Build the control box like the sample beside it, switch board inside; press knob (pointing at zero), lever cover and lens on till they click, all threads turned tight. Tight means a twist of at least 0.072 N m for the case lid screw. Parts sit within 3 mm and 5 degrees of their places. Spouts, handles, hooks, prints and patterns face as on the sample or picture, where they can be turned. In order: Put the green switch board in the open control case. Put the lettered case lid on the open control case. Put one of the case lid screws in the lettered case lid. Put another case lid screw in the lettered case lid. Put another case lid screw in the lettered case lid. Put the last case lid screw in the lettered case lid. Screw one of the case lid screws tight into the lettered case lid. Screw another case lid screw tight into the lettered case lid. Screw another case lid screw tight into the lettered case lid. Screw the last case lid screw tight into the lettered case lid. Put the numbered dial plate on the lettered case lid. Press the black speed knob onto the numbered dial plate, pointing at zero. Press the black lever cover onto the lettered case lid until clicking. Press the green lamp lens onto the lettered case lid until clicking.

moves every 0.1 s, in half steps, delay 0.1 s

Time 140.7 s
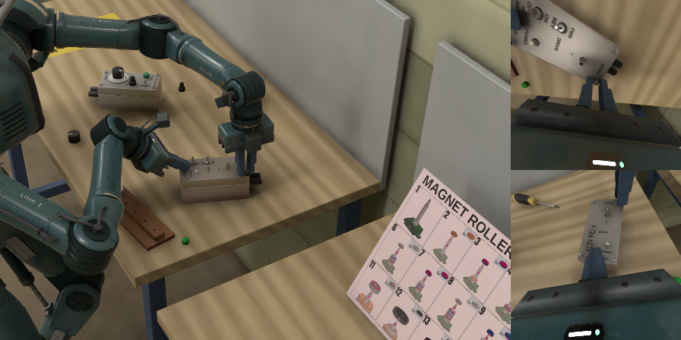C539 R468793614567565534546500411000e432763520 L500793611500600500591500542010e450742667

hold
hold
L502502499500500500497
hold
hold
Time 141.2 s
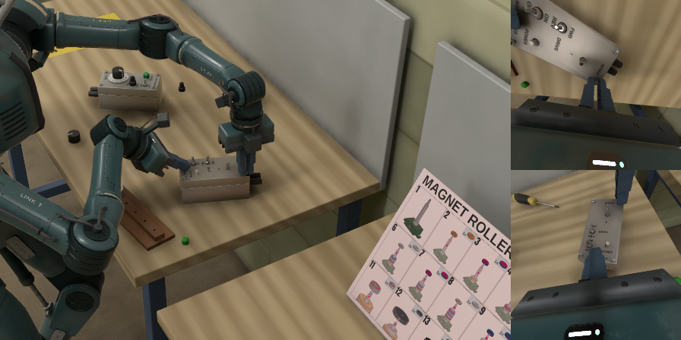C539 R468793614567565534546500411000e432763520 L500793611500600500591500542008e450742667

L502502499500548500500
L500502500500594500500
L501502502500610500500
L501502502501610502500
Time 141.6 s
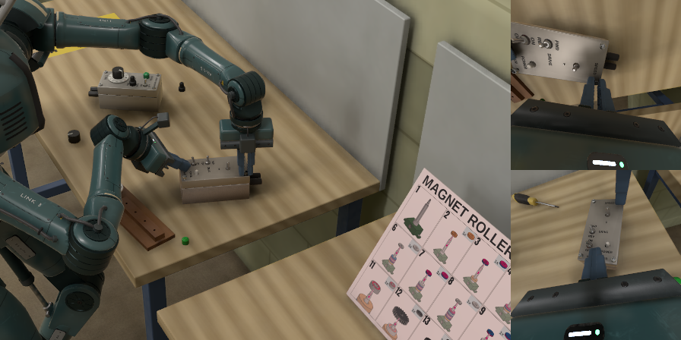C539 R468793614567565534546500411000e432763520 L500793611500600500600500499008e450742667

L503502501501612502500
L502502499500612500500
L503502501500612500500
L503502501500612500500
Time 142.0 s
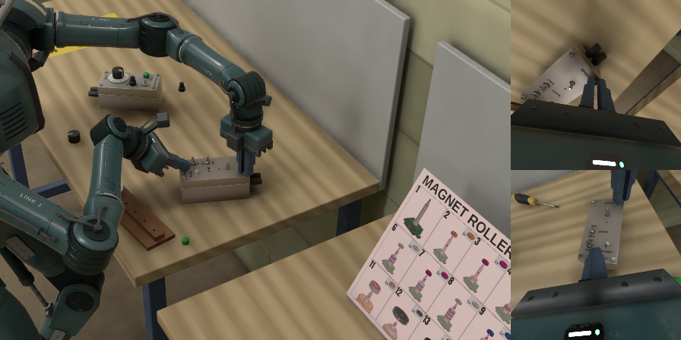C539 R468793614567565534546500411000e432763520 L500793611500600500559500419008e450741667

L503502501500612500500
L503502501500612500500
L502502499500612500500
L502502499500612500500
